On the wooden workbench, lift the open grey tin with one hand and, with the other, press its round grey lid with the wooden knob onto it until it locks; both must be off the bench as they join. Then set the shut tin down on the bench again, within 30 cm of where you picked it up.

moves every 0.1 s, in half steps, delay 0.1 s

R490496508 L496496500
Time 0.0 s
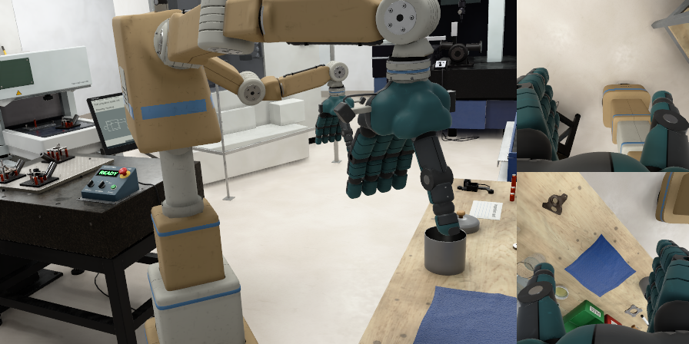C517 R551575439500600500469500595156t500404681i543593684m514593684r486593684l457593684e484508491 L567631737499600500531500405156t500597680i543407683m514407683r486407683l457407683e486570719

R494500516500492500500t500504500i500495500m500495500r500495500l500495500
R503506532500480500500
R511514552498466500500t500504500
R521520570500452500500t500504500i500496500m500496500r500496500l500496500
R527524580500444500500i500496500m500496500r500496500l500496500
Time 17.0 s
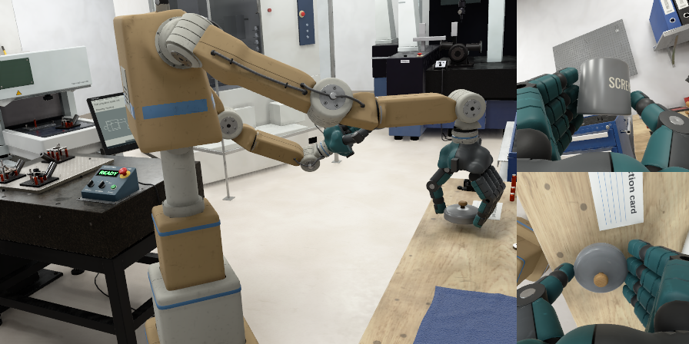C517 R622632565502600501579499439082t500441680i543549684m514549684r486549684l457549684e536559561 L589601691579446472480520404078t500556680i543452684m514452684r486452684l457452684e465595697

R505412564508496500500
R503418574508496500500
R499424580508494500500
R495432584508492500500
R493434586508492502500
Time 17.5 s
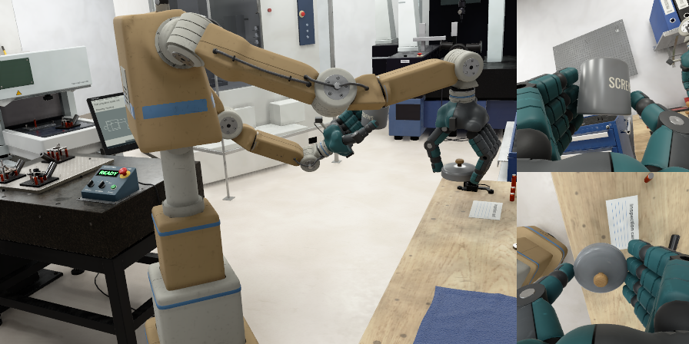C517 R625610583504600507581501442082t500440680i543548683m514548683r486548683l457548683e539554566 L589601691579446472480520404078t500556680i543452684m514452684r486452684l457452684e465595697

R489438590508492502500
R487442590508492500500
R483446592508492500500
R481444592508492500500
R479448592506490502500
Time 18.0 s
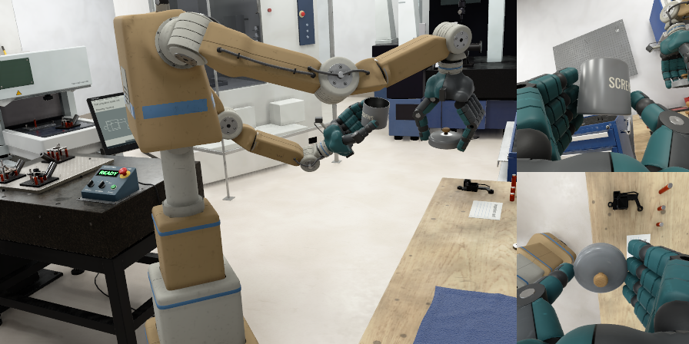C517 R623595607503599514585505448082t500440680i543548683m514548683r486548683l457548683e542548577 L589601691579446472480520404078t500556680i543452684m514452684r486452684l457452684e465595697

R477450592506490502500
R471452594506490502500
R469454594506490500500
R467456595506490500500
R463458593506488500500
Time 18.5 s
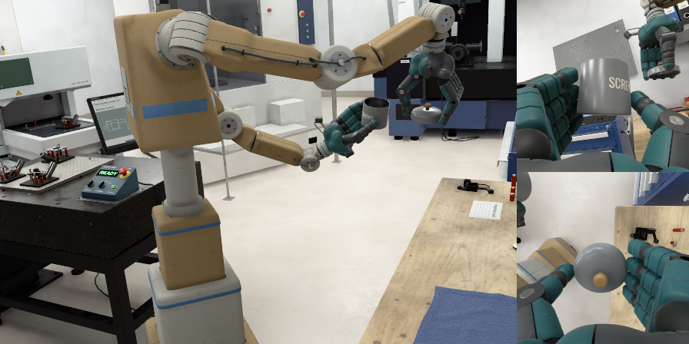C517 R618582633500598520590508457082t500440680i543548683m514548683r486548683l457548683e542542590 L589601691579446472480520404078t500556680i543452684m514452684r486452684l457452684e465595697

R459462593506488500500
R457464593506488502500
R453466591504490502500
R451470591504490500500
R447476591504488500500
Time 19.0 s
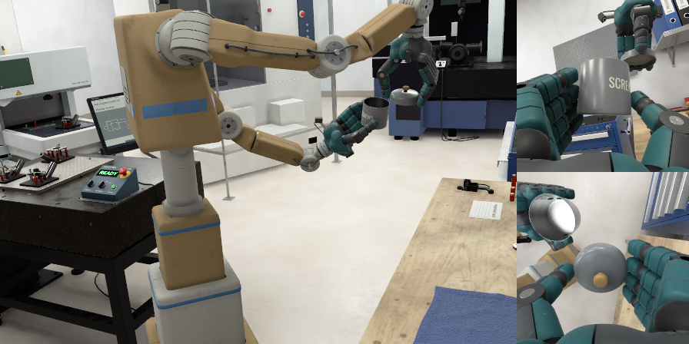C517 R610574656497597523593511466082t500440680i543548683m514548683r486548683l457548683e540536604 L589601691579445472480520404078t500556680i543452684m514452684r486452684l457452684e465595697

R445480587504488500500
R449492573502490500500
R459502555502492500500
R471510534
R482512518502498500500
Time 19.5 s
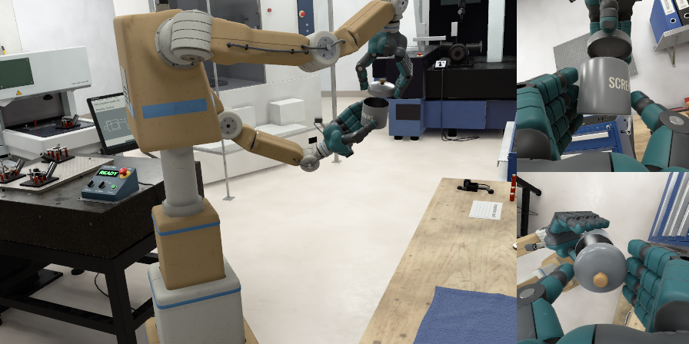C517 R596571680495597525596511476082t500440680i543548683m514548683r486548683l457548683e535534617 L589601691579445472480520404078t500556680i543452684m514452684r486452684l457452684e465595697

R488508506
L496492496
hold
hold
hold
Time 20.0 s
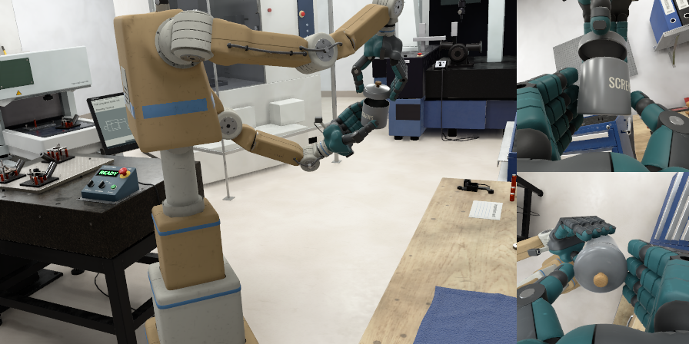C517 R595573684495597525597511477082t500440680i543548683m514548683r486548683l457548683e534535619 L589601691579445472480520404078t500556680i543452684m514452684r486452684l457452684e465595697

R496502496
R496506496
R494508494
R494508494500500502500
R494508494
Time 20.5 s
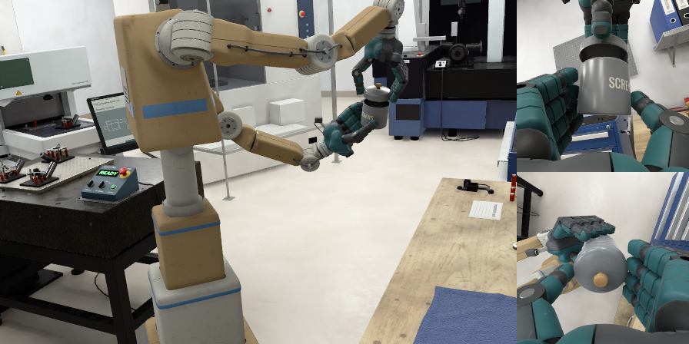C517 R595575683494597525597512477082t500440680i543548683m514548683r486548683l457548683e534536618 L589601691579445472480520404078t500556680i543452684m514452684r486452684l457452684e465595697

R494506496502500500500
R494508496
R494508496
R492508498
R492508500
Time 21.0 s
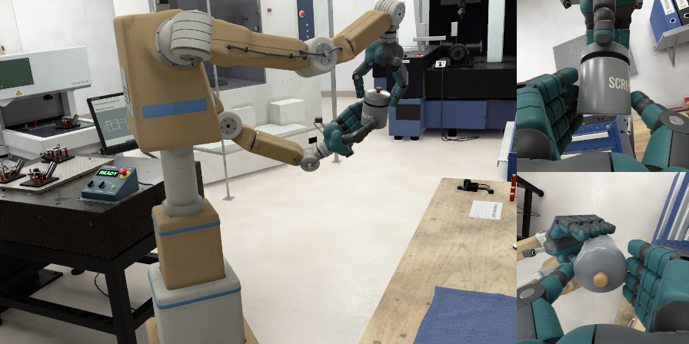C517 R595578683494596526597512477082t500440680i543548683m514548683r486548683l457548683e534538618 L589601691579445472480520404078t500556680i543452684m514452684r486452684l457452684e465595697

R492506500
R494506498
R494508498
R492508498
R492508498
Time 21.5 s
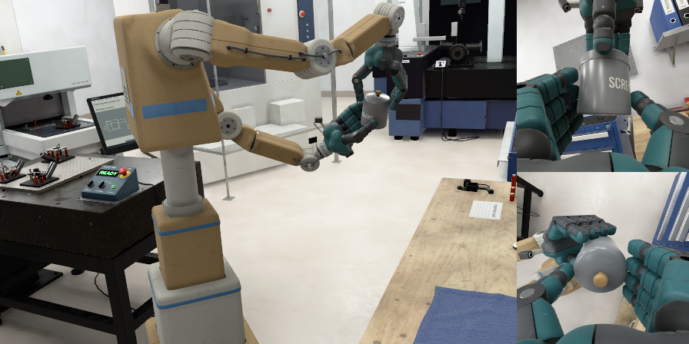C517 R595581684494596526597512477082t500440680i543548683m514548683r486548683l457548683e533539618 L589601691579446472480520404078t500556680i543452684m514452684r486452684l457452684e465595697

R494506498
R494506498
R492506500
R492508500
R494510498
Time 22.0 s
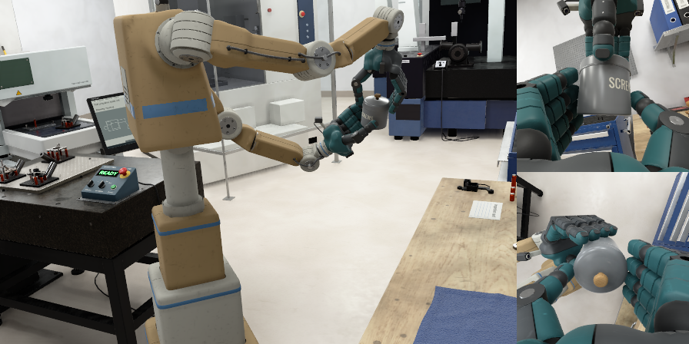C517 R594583685494596526597512477082t500440680i543548683m514548683r486548683l457548683e533540619 L589601691579446472480520404078t500556680i543452684m514452684r486452684l457452684e465595697

R492510498
R492510498
hold
hold
R494506496t500524498i500490499m500490499r500490499l500490499
Rt500512500i500495500m500495500r500495500l500495500
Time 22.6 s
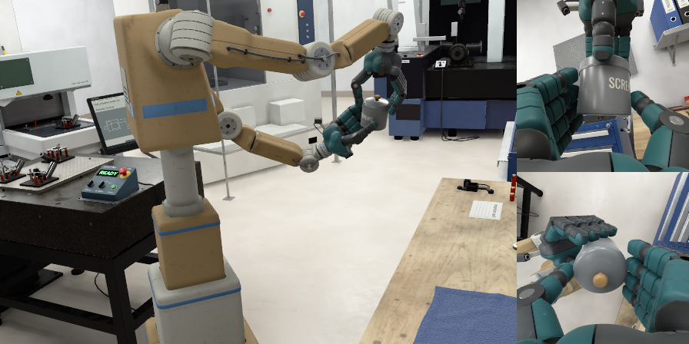C517 R594585685494596526597512477082t500440680i543548683m514548683r486548683l457548683e532541619 L589602692580446472480520404078t500556680i543452684m514452684r486452684l457452684e465595697

Rt500499500i500501500m500501500r500501500l500501500
R492506496500500500500
R492508496t500499500i500502500m500502500r500502500l500502500
R492514498502500500500t500499500i500502500m500502500r500502500l500502500
R490520502t500497500i500503500m500504500r500504500l500503500
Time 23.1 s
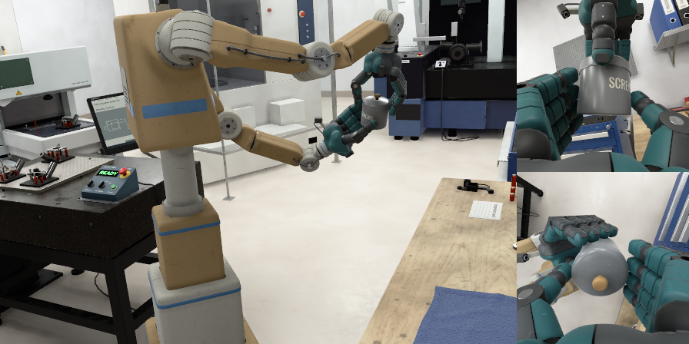C517 R594586685493596526597513477086t500438679i543550683m514550683r486550683l457550683e532541619 L589601691579445472480520404078t500556680i543452684m514452684r486452684l457452684e465595697

R490522502504500498500t500492501i500512500m500514500r500513500l500512500
R490520502t500491501i500513500m500514500r500514500l500513500
R490516500504500498500t500495501i500511500m500511500r500511500l500511500
R492510500t500499500
R494504498t500502500
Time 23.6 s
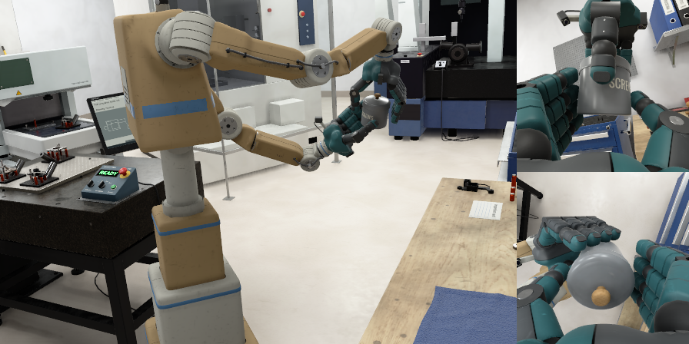C517 R593591687494596528597512478104t500432680i543561684m514561684r486561684l457561684e531546618 L589601691579445472480520404078t500556680i543452684m514452684r486452684l457452684e465595697

hold
hold
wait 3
R492494494
R490492492
hold
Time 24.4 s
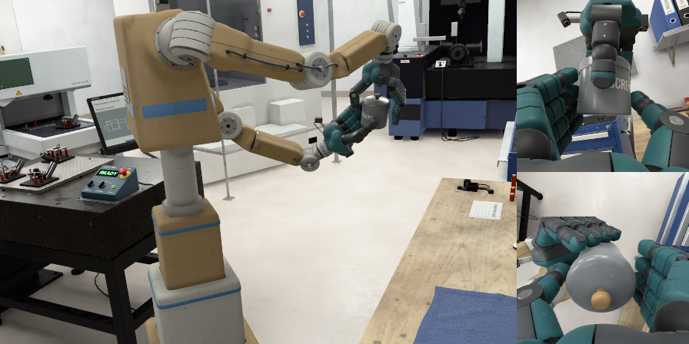C517 R593593687495596529597512478106t500432680i543564683m514564683r486564683l457564683e530547618 L589601691579445472480520404078t500556680i543452684m514452684r486452684l457452684e465595697

hold
hold
R496496500t500504500i500496500m500496500r500496500l500496500
R496498502498500500500t500510500i500490500m500490500r500490500l500490500
R496498502t500512500i500488500m500488500r500488500l500488500
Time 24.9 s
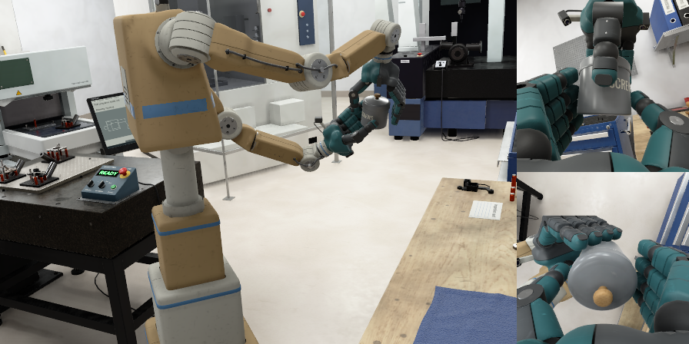C517 R593592687495596529597512478105t500433680i543564683m514564683r486564683l457564683e530547618 L589601691579445472480520404078t500556680i543452684m514452684r486452684l457452684e465595697

Rt500512500i500488500m500488500r500488500l500488500
Rt500512500i500490500m500490500r500490500l500490500
Rt500505500i500495500m500495500r500495500l500495500
Rt500501500i500501500m500501500r500501500l500501500
Rt500510500i500497500m500497500r500497500l500497500
